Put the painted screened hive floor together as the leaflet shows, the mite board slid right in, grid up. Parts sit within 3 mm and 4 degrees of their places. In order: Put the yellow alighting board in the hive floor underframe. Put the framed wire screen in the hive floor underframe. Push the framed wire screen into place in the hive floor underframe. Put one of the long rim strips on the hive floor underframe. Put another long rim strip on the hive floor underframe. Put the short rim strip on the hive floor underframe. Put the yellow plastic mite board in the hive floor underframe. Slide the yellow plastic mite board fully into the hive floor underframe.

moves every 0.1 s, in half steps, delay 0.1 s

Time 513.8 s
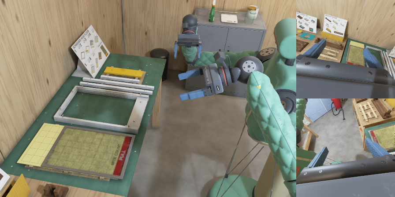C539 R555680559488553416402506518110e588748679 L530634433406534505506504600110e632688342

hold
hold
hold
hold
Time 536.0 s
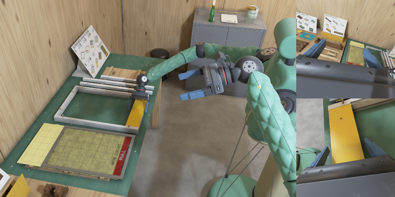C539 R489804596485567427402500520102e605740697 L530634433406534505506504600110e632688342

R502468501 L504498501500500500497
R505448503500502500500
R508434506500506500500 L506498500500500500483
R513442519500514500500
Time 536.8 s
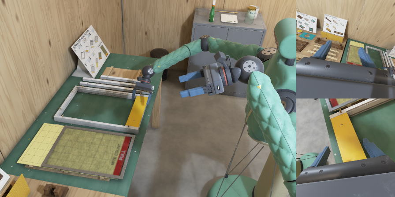C539 R493790603473568432408501538093e613731705 L530634433406535505506503600070e632688342

R532494552500538498495e548466533 L504498499500500500487
R532494552500538500500
R534494553501538498495 L504498499500500500486
R532492554501538498500
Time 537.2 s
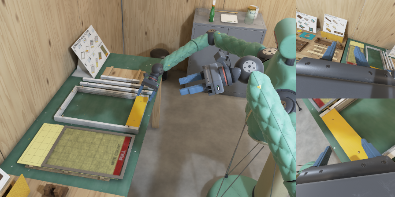C539 R500789614455569443422502563083e625723714 L530634433406535505506503600043e631689342

R532494552501538498495 L504498501499500502483
R535496555501540498500
R535494555501540498495 L504498501500500500500
R535494555501538498500
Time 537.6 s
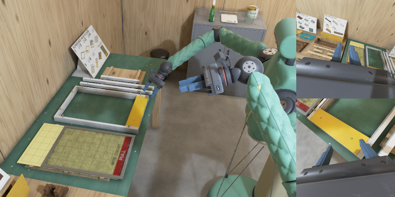C539 R506788625443570458443502582073e637719719 L530634433406534505506504600022e631690342

R537494557501540498495
R537494557501540498500
R534494553501538498495e535502509 L504500499
R534494553501538498500e529498507
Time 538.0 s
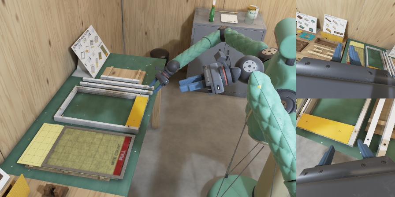C539 R513787637434572476468502595063e648720723 L530634433406534505506504600022e632689342

R537496557501540498496
R538494552501538498500
R539494554503538497495
R536494553503538497500
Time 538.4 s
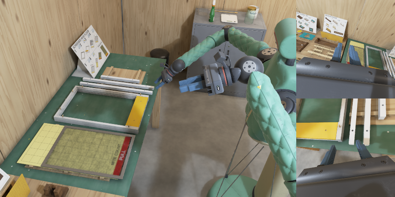C539 R521786648432573496495501600054e656720725 L530634433406534505506504600022e632689342

R535496549501536498494
R526494539502528500500
R519496524502518500500
R509498512
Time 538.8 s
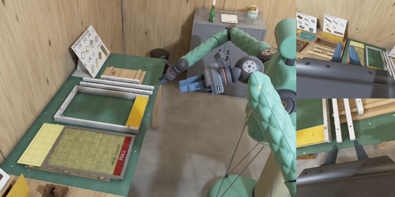C539 R527786657434574512518500598048e661720725 L530634433406534505506504600022e632688342

hold
hold
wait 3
R504498499
hold
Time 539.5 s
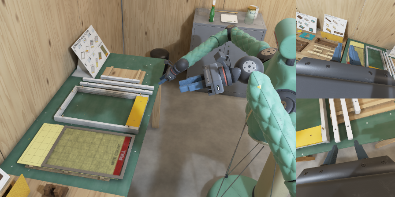C539 R527786658434574514520499598048e662720726 L530634433406534505506504600022e632688342

R502498500
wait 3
L502500500
L494508500504498499500
L482522501510496498500
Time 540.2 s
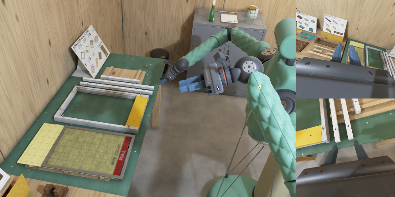C539 R527786658434574514520499598048e662720726 L529634433406535505506503600022e632688342

L469536502515494496500
L459548502522492496500
L449562503526490495500e464538505
L444574506529490493500e463542508
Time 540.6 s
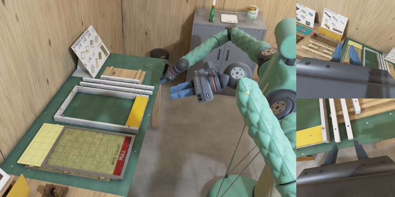C539 R527786658434574514520499598048e662720726 L521643434407537505501490599022e628692342

R502498500 L439588512533488492500e470536510
L433604519537486491500e461544510
L435614527537484491500e452552514
L433628538541484490500e441572521
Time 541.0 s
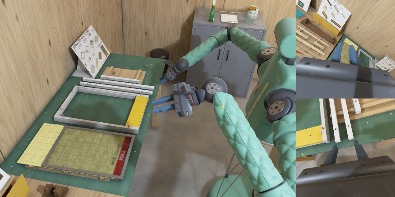C539 R527786658434574514520499598048e662719725 L507663437409541506491466594022e620701344

L436634547541484490500e431588528
L436644558543482489500e428592533
L445650566542482487500e429590539
L452654572542482487500e434590542
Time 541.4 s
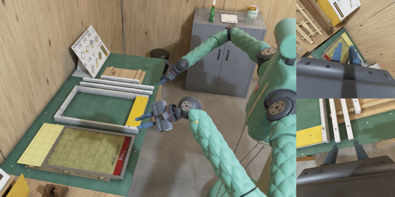C539 R527786658434574514520499598048e662719726 L492693448412547508476441577022e610714348

L460658578540482488500e439586544
L467662583538480488500e442582546
L478662584534480489500e446576547
L486656584531482492500e450570548
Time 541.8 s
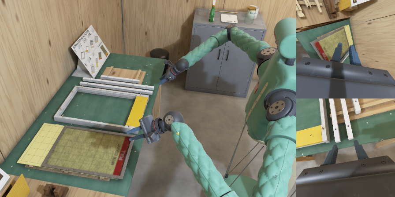C539 R527786658434574514520499598048e662719726 L483727464415552510461425553022e598731356

L494650580529484493500e456562546
L503646578527484493500e458558546
L510630570523486494500e463550542
L517622568521488495500e465544540
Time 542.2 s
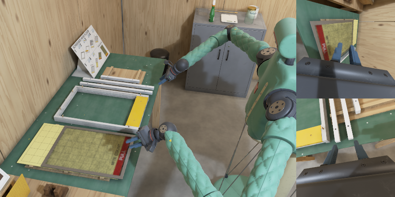C539 R527786658434574514520500598048e662719726 L482759481416554511451418531022e590743364

L520610561517490496500e470540537
L523600556515494496500e474536536
L523584548514496498500e477526531
L524572539512496499500e482524525
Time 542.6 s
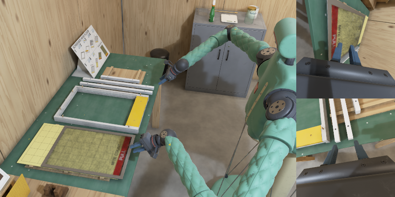C539 R527786658434574514520500598048e662719726 L486782494417555513448417517022e585751372

L523556533510496498500e482522525
L519542526508498498500e485516520
L513530519e487512516
L508516508502500500500e492508510
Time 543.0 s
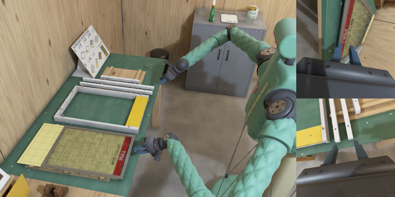C539 R527786658434574514520500598048e662719726 L490794501417554514447416510022e582754376

L505504503
hold
hold
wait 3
L503496495
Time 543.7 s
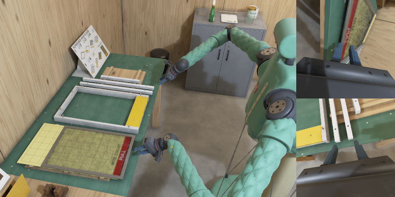C539 R527786658434574514520500598048e662719726 L490795502418555515446416510022e581755376

hold
L503496497
hold
hold
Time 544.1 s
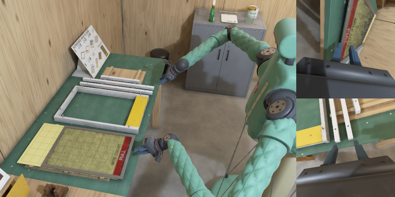C539 R527786658434574514520500598048e662719726 L490795501418555515446416510022e581755376

L498504499
L492512500500500502500
L484526502501500504500
L476538502501500506500
L472540503501500506500
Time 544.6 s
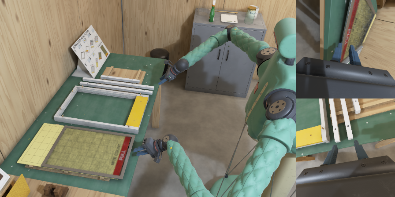C539 R527786658434574514520500598048e662719726 L488798502417554515447416510022e581757377

L474532503501500506500
L474522505
L476512504
L476502504
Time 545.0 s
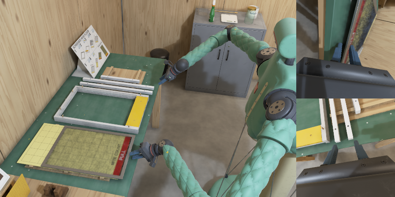C539 R527786658434574514520500598048e662719726 L482806503415551515450414509022e581761380

L480500503
L484498500
L489498499
hold
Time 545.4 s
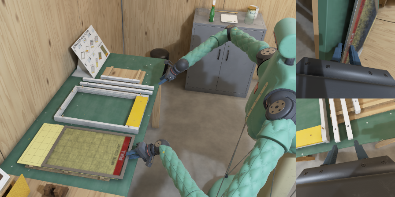C539 R527786658434574514520500598048e662719726 L478806504415551515450414509022e579762382

hold
L502496500500500502487
hold
hold
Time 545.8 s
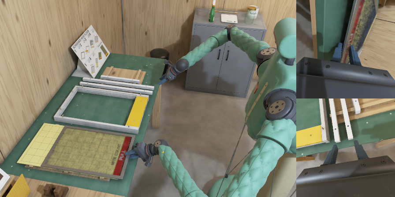C539 R527786658434574514520500598048e662719726 L477806504415550515451413509016e579762383

hold
hold
L501498498500500498496
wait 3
L510498498
L521498495
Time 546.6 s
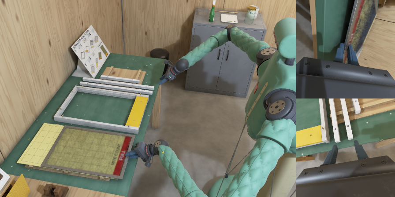C539 R527786658434574514520500598048e662719726 L477806504415550515451413509012e579763383

L537498491e506494490
L548498488e513492484
L555496488e516494483
L559498489e520498482
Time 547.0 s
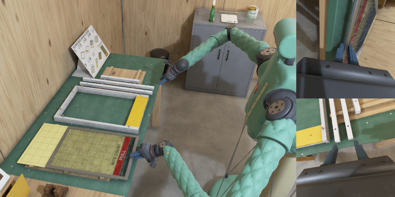C539 R527786658434574514520500598048e662719726 L485806502415550515451413509012e581761380

L557498488e518498483
L552500487e517496485
L541498492
L527498493500500500510
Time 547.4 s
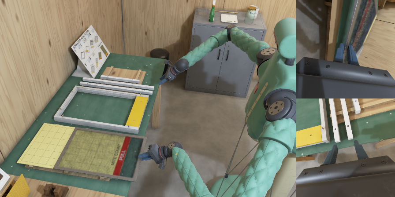C539 R527786658434574514520500598048e662719726 L496806500415550515451413509012e586760375

L514498497500500500507
L508498498
hold
hold
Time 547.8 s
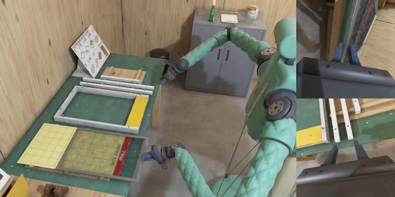C539 R527786658434574514520500598048e662719726 L499806499414550515451413509019e588760374

hold
L500498498501500504500
L498498499502500510500
L496498501504500517500
L496496499504500524500
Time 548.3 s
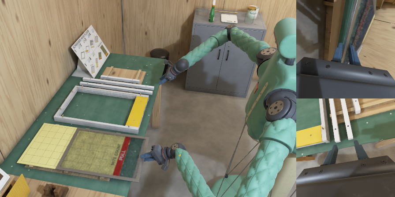C539 R527786658434574514520500598048e662719726 L498806499412546516455411508019e589761374

L496496499506500530500
L492496500506500531500
L488498501506500531500
L482496501506500531500e505532519
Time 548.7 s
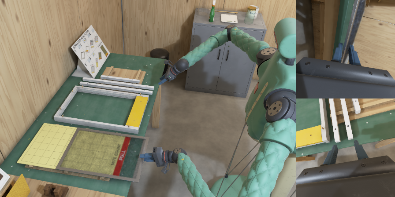C539 R527786658434574514520500598048e662719726 L496806500405526517474403505019e592766375

L476496502506500531500e500532523
L472498503506500530500
L478498504504500522500
L488498501502500514500
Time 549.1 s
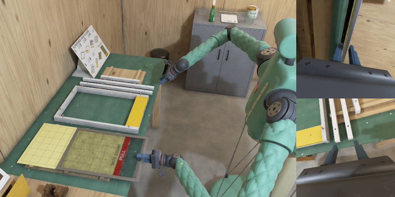C539 R527786658434574514520500598048e662719726 L490806501402505518495400501019e594772378

L496498499
L500498500501500504500
hold
L501498498500500500480
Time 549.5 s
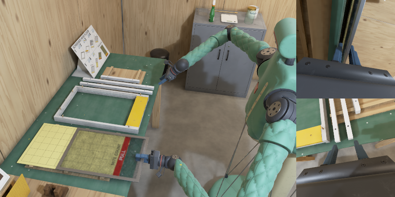C539 R527786658434574514520500598048e662719726 L489806501402500518500400500019e594775380

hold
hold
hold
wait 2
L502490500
